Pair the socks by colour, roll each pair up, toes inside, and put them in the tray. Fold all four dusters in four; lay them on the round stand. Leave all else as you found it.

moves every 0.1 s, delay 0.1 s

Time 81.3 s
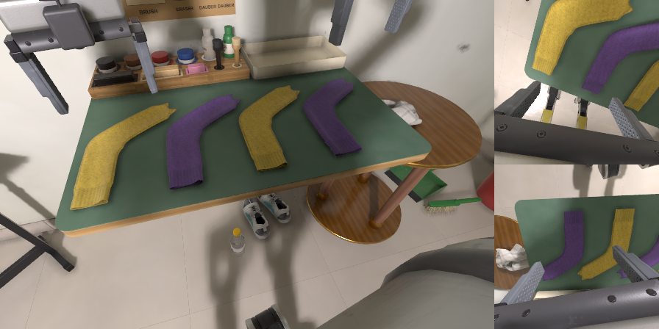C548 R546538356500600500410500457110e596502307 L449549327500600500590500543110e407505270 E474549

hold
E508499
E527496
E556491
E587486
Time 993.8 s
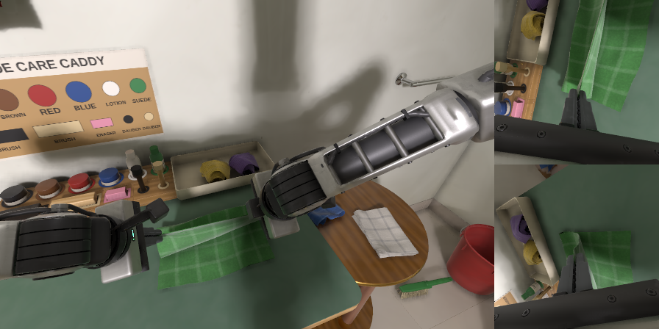C537 R505600339482583553526556422002e577516310 L454600324515578561527556422002e381540265 E490537

R504521489e507527502 L503522489
R504522490501500501500 L503522489
R504521490 L503521490
R503519490 L503519490501500501500
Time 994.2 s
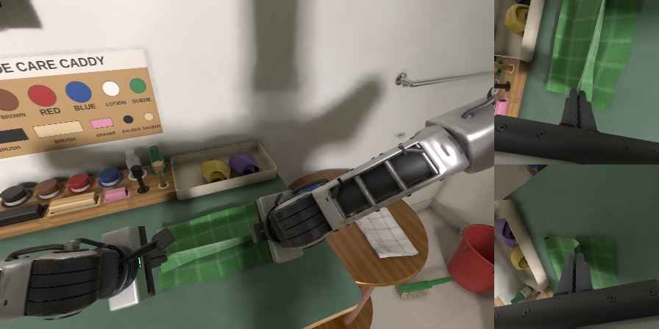C537 R507609334481582554526557422002e579526311 L456610320515577562527557422002e382547264 E490537

R503515492 L503515492
R503511494 L502510494500500500500e502504501
R501506497 L500505497
hold
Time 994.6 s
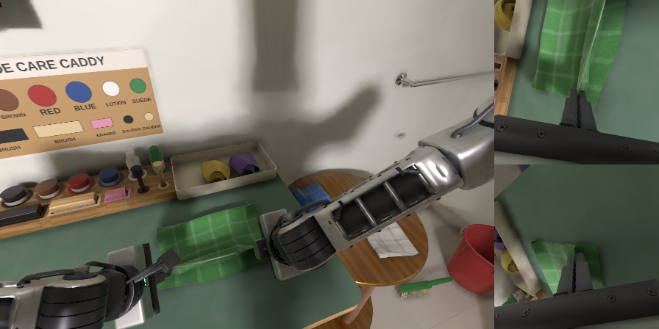C537 R508616331481582554526557422002e579532312 L457616316515577562527557423002e383551264 E490537

hold
L500500501
hold
L500500500
R501500500500500500516 L500500500500500500516
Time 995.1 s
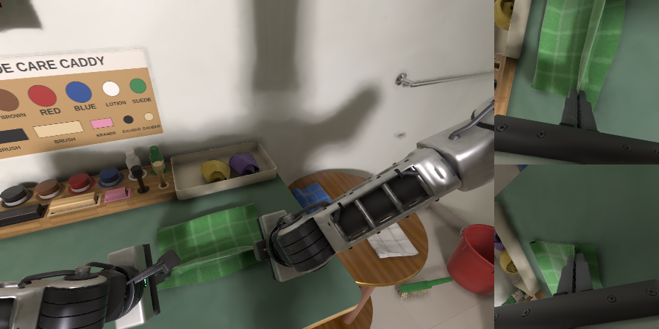C537 R508616331481582554526557422002e579532312 L457616317515577562527557423002e383551264 E490537

hold
R500500500
hold
hold
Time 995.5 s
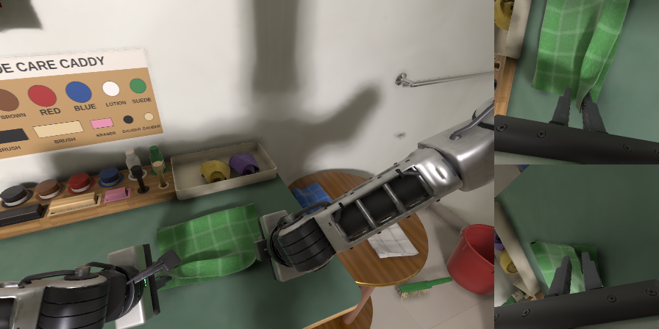C537 R508616331481582554526557422018e579532312 L457616317515577562527557423018e383551264 E490537

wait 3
R501499498 L500499497
R501498496500500499500 L500498495
R502497493 L500497492
R502495491499499499500 L500496490
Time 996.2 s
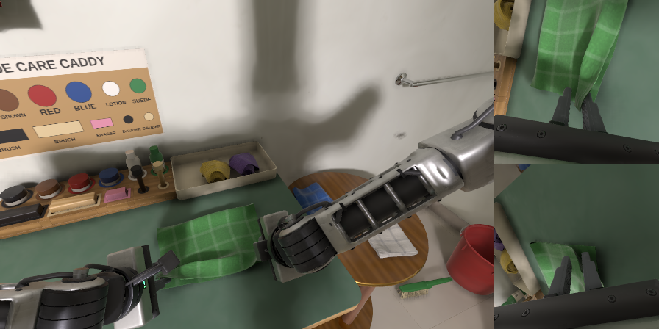C537 R508615330482582554526557422018e579532312 L457615316515577562527557423018e382551264 E490537

R503493491498500499500 L499494490
R503493491498500499500 L499492490
R503492492498500499500 L498491491
R502491493498500499500 L499490492
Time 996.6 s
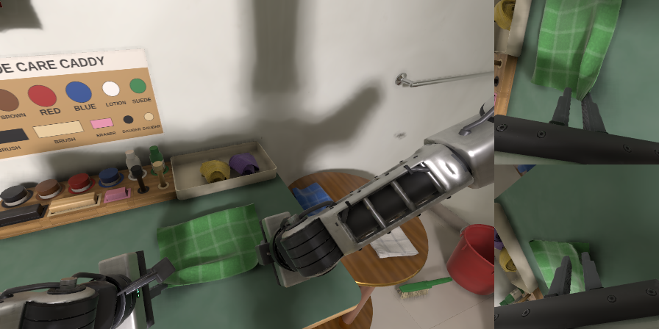C537 R509613326483583552527555421018e580530311 L457613311515577562527557423018e381550262 E490537

R502491494498500499500 L499490494
R502491495498500500500e502491498 L498490495
R502493497498500500500e501492498 L499492496
R501495498e500494499 L499494498
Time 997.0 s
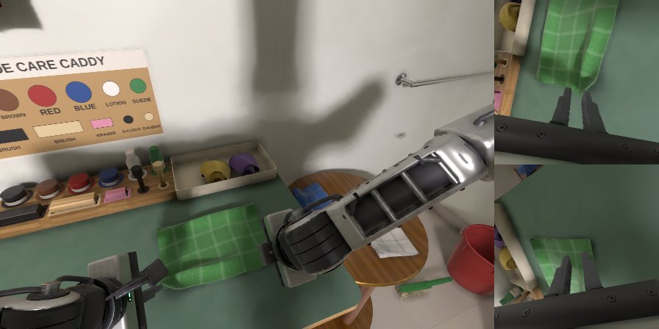C537 R510608324483585550528553420018e581527310 L456608308515577562527557423018e379549260 E490537

hold
R500499499 L500499500
hold
hold
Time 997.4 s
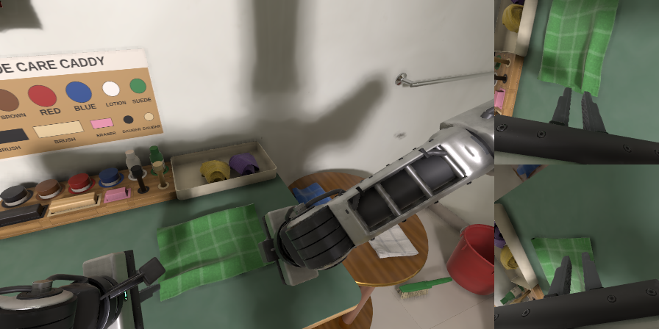C537 R511607323483586549528552419018e581525310 L456607308515577562527557423018e379548260 E490537

R500498502500498499536 L501498500499498500536
R500495504499495498500 L502495500498494499500
R500492506498492497500 L504491501497491498500
R500491507498490497500 L505490501495489497500
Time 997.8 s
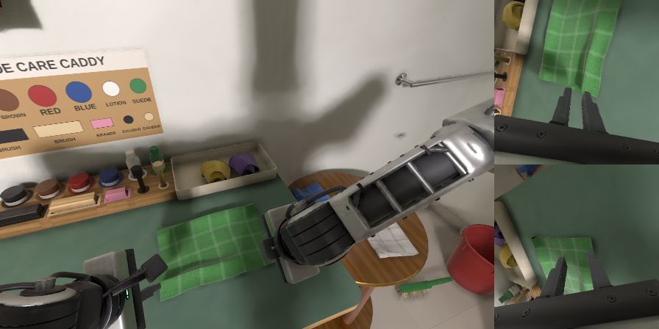C537 R511606324483586548531551420048e582524310 L456606308513578562530556423018e380548261 E490537

R500490509498489497500e509491494 L507489502495487496500
R500490510498488496500e511497494 L508490502495486497500
R499491510498488496500e506494496 L509491503494486497500
R498492511498488496500 L509491504494486497500
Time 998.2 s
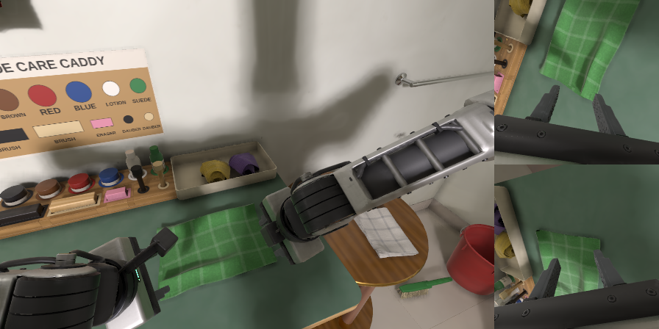C537 R511602327480589542547546425054e585520307 L459601308505582557547549426054e385548269 E490537

R498493511498487496500 L509492503495486497500
R498495511498487496500 L510495503495485497500e518500519
R498496511498488496500 L511497504494486496500
R497497512498488496500e497499501 L512497505494486496500
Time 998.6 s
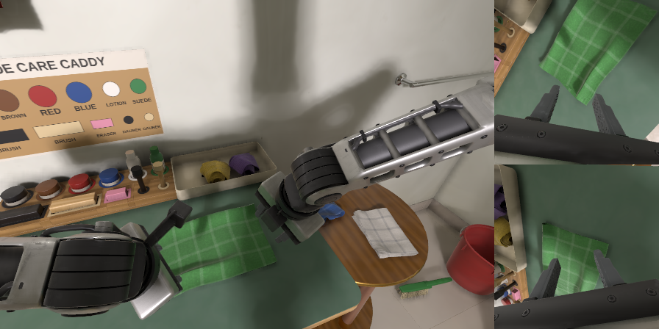C537 R510599332478591535563541434054e585516306 L463598310498586551564540435054e393548277 E490537

R497499512498487496500e498506502 L512499504495486497500
R497501512498487496500e496506503 L513501505495486497500
R496501514498487496500 L514502506494486497500
R494501515498486496500 L515502506494486496500
